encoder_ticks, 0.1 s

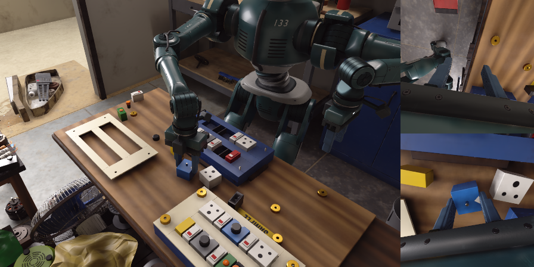R joints 86 1 -94 53 -91 84 45, 560 8 48, 1 0 -100, -12 99 0, 44. L joints 129 83 -123 129 -83 92 -57, 328 341 137, 1 0 -100, 98 -20 0, 56. Torso joints 352. Base. Camera 1070 424 672, -64 -46 -61, -58 81 0
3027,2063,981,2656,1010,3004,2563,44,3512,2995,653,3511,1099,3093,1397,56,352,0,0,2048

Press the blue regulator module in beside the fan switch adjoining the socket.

3027,2063,981,2656,1010,3004,2563,34,3512,2995,653,3511,1099,3093,1397,56,352,0,0,2048
